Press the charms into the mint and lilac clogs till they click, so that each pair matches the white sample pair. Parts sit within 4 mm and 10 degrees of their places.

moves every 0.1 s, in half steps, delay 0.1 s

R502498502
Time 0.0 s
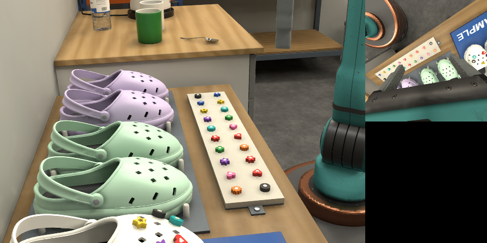C525 R539544422500600500480500402110

E503510
E510535
E520569
E529601
E534619
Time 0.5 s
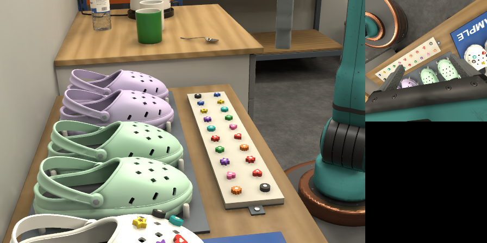C525 R539544422500600500480500402110

E534617
E528596
E518561
hold
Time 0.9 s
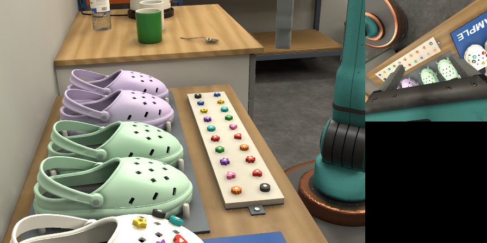C525 R539544422500600500480500402110

hold
hold
hold
hold
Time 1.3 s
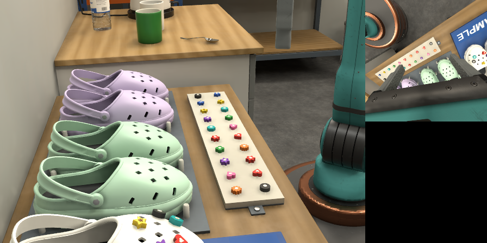C525 R539544422500600500480500402110

hold
R494504481500498500500
R482512455500496500500
R464524413500490500500
R451534383500486500500
R443540364500482500500
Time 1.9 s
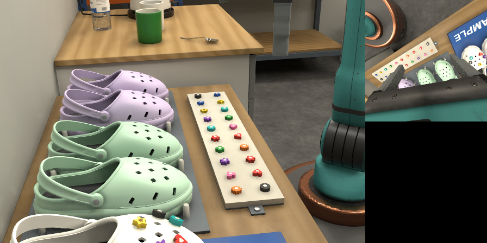C525 R536546415500600500482500402110

R441544357498478500500
R441542356498476502500
R440542359498476502500
R440542357500478502500
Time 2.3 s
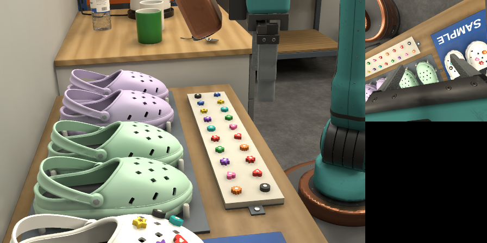C525 R525553391500600500494500400110

R441542359500478500500
R445538367498480500500
R453534384498484500500
R464524413498490500500
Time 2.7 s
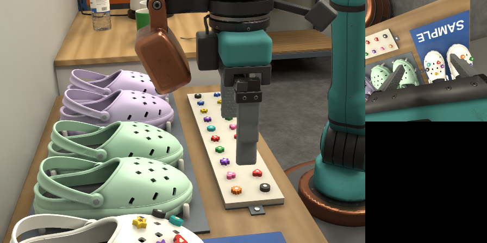C525 R515561367500600501508501400110

R478516441
R489506471
hold
hold
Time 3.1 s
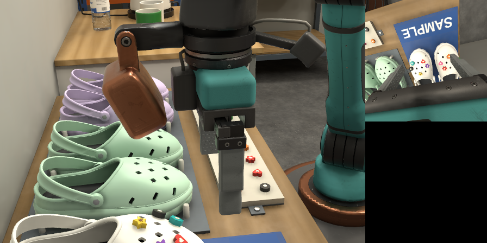C525 R510565354500600500512500401110

hold
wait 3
R504494502
hold
hold
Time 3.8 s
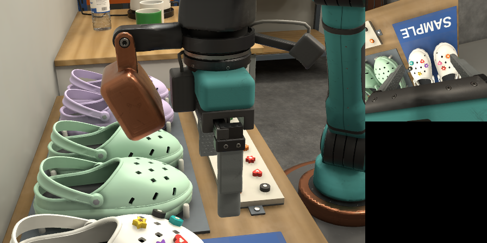C525 R509565354500600500512500401110

hold
hold
R507502527500498500460
R512508554500498500460
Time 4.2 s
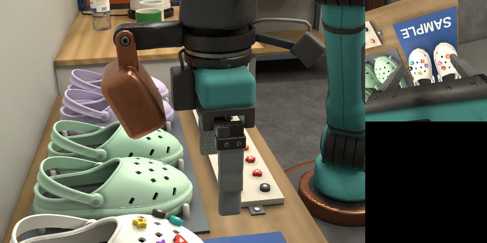C525 R510564354500600500512500401107

R516512597500500502460
R518516627500500502460
R516520647500500500472
R513522653500500500500
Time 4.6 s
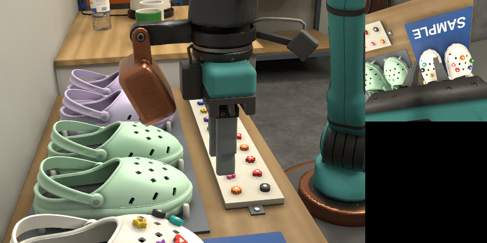C525 R512567370500600500513500401027

R513522653
R513522653
R511522655
R511522655
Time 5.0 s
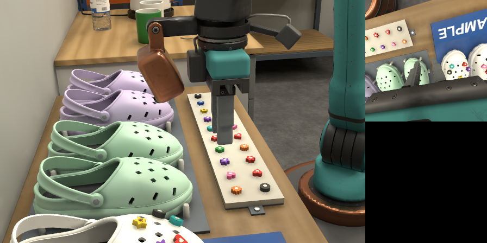C525 R514572396500600500512500401028

R509522654
R511522655
R509522654
R509522652
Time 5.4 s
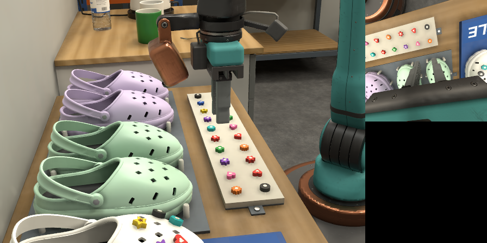C525 R515576423500600500512500401028

R509522652
R509522654
R509522654
R509524654502498500500
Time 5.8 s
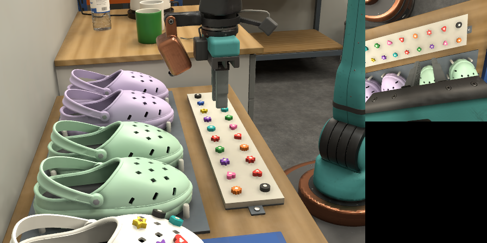C525 R516581449500600499512499401028

R509524652
R509526652
R508526652
R508528654
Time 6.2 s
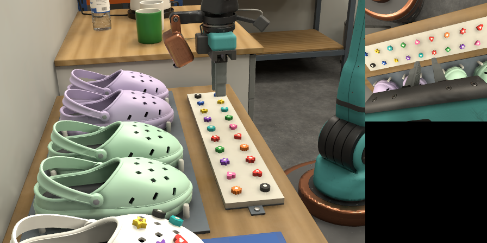C525 R517585475500600500513500401028

R508528654
R508530652
R506534650
R507538648
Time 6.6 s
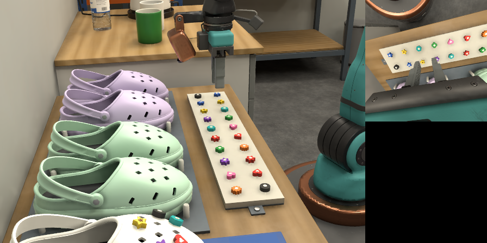C525 R519591501500600499513499401028

R506542636
R507544618
R503542583
R501536553
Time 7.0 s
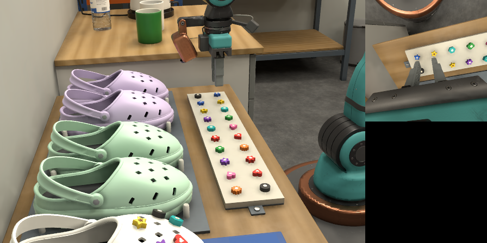C525 R520599524500600499513499401028

R499524524
hold
hold
hold
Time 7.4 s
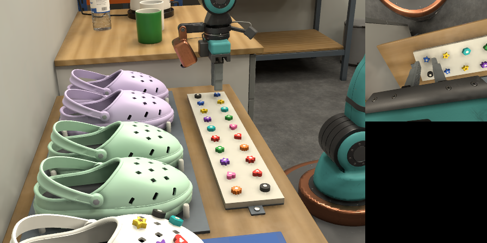C525 R520603528500600500513500401028

hold
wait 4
R500518498500502500500
R500534498500504500500
R500536498
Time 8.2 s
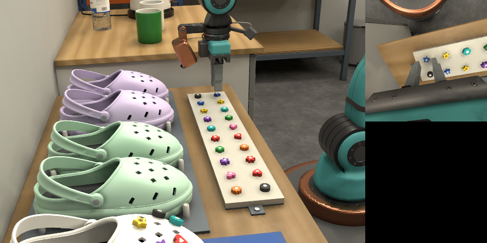C525 R520604528500600500513500401028

R500518498500502502473
hold
hold
R502498500
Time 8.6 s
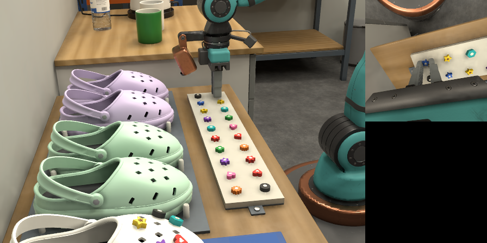C525 R519608528500600500511500401016

R502496500
R500474496
R498450486500502500500
R489426452502504502500
R479420415502506504500
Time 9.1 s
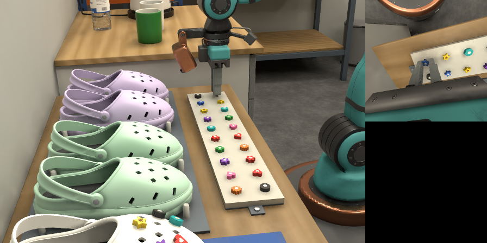C525 R519605527499600500511500401016

R471428378503506506500
R465444362503508506500
R463458352503510508500
R461466351503512508500
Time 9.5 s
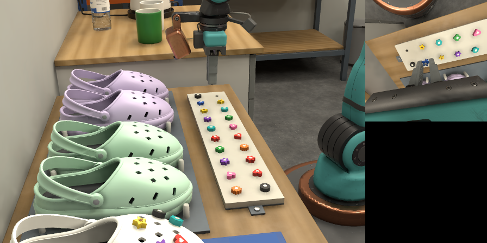C525 R515592510496600503508503400016

R461470349503512510500
R460474348504512510500
R461478347504512512500
R461480348504514512500
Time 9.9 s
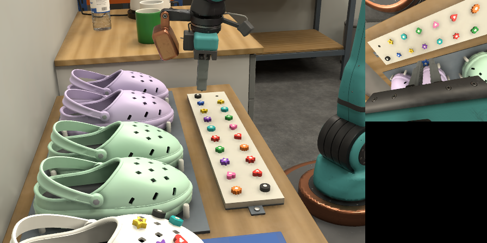C525 R508587485491599506500506400016

R462482349504514512500
R460482349504514512500
R461484350505512512500
R459486349503512512500
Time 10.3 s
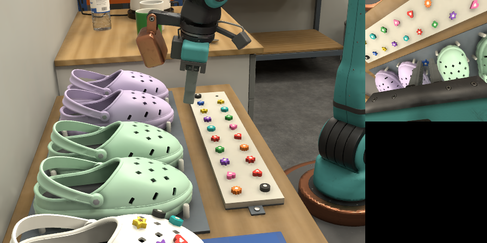C525 R501584459485598511492509401016

R460488351503512512500
R459488350503510510500
R460490352503510510500
R458494353502508510500
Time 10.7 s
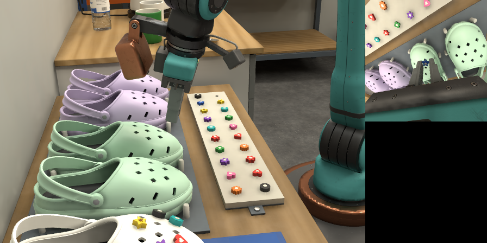C525 R494582433480597515484511402016

R460500365501508508500
R462506381501506506500
R470514414501504504500
R480518447499502504500
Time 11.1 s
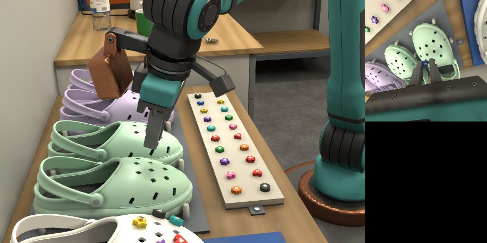C525 R486582409476595518479512403016

R491514477
hold
R500500500
hold
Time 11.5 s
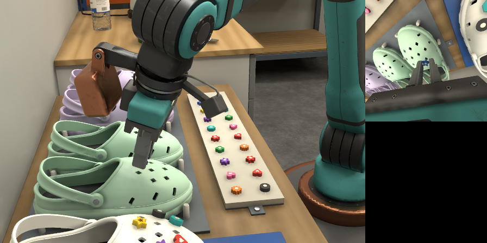C525 R483585401475595517478512403016

hold
R497508503
R493516504
R491522506
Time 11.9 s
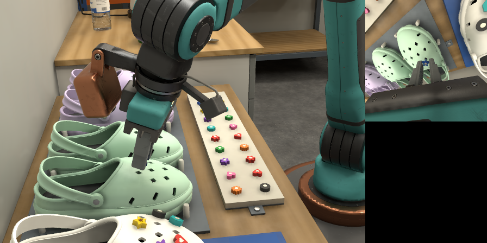C525 R483585401475595517478512403016

R493518506
R497510505
hold
hold
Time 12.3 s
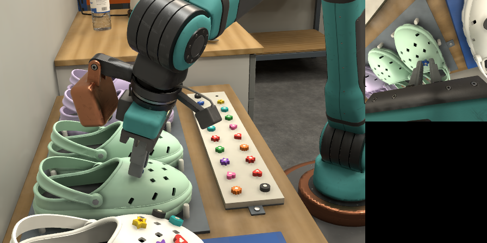C525 R481589402475595517478512403016

R502498501
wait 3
R502498501500502500510
R502498501500502500507
hold
hold
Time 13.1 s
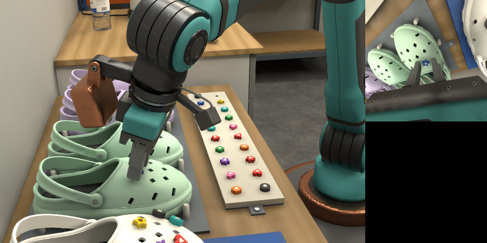C525 R481589402475595518477512403023

R504490501
R508482500
R510480500
hold
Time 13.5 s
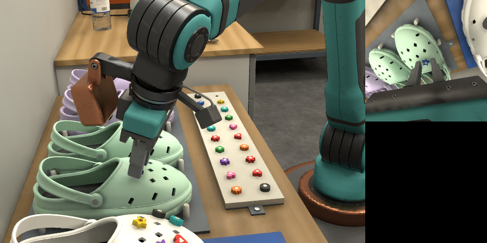C525 R482588402475595518477512403023

hold
hold
R500496502500500500485
hold
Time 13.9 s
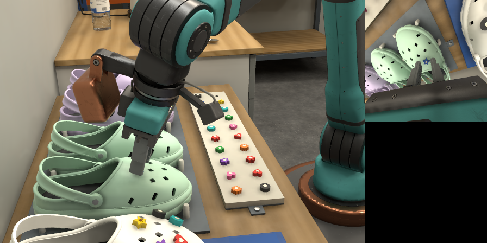C525 R482587402475595518477512403020

R502496501
hold
R502498501
R500504502
R499512502
R497524503
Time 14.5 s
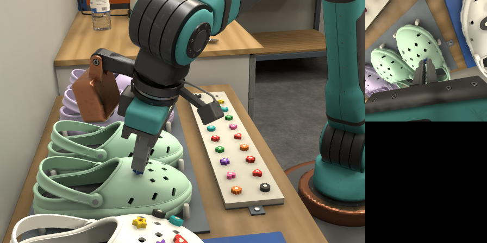C525 R482587402475595518477512403006

R497532505
R497534505
hold
hold
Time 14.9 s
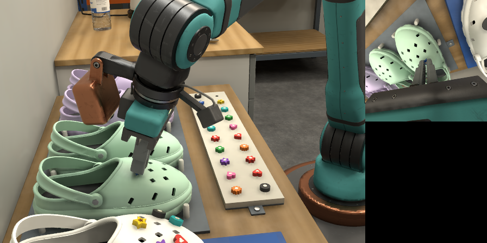C525 R482588402474595517477511403006

R502492500
R513458501501498498521
R541450523499496494500
R577458554496492491500
